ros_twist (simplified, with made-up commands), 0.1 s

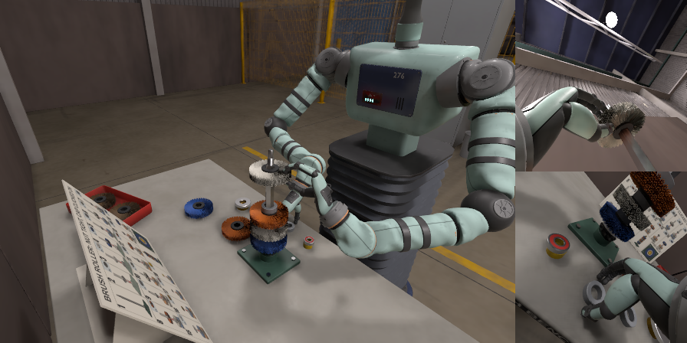R 401 -66 15, 0 0 -100, 100 0 0, 52, tips 13 7 104, 20 72 105, 5 72 105. L 521 39 279, 37 -93 0, 0 0 -100, 17, tips 14 -25 104, 21 -55 105, 6 -55 105. Base. Camera 914 438 585, -54 -70 -46, -79 61 0

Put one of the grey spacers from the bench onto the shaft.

right_twist: {linear: {x: 0.000, y: 0.000, z: 0.000}, angular: {x: 0.00, y: 0.00, z: 0.00}}
right_gripper: {position: 0.043}
right_thumb: {thumb_x: 0.000, thumb_y: 0.046, thumb_z: 0.000}
right_index: {index_x: 0.000, index_y: -0.041, index_z: 0.000}
right_middle: {middle_x: 0.000, middle_y: -0.041, middle_z: 0.000}
left_twist: {linear: {x: 0.000, y: 0.000, z: 0.000}, angular: {x: 0.00, y: 0.00, z: 0.00}}
left_gripper: {position: 0.002}
left_thumb: {thumb_x: 0.000, thumb_y: 0.000, thumb_z: 0.000}
left_index: {index_x: 0.000, index_y: 0.000, index_z: 0.000}
left_middle: {middle_x: 0.000, middle_y: 0.000, middle_z: 0.000}
cmd_vel: {linear: {x: 0.000, y: 0.000}, angular: {z: 0.00}}
